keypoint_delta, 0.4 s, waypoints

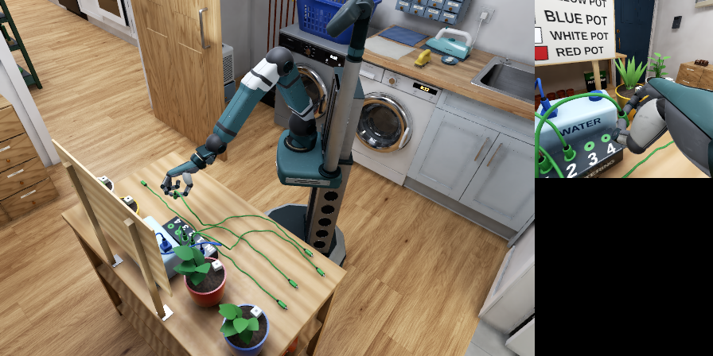R -283 892 834, -12 72 -68, -99 -14 2, 3, tips 18 33 106, 18 59 108, 7 45 63. Base. Camera 1038, 3 69 73, 100 -4 0

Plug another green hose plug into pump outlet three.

R503564444513470473521476474t500507496i501491495m500500500
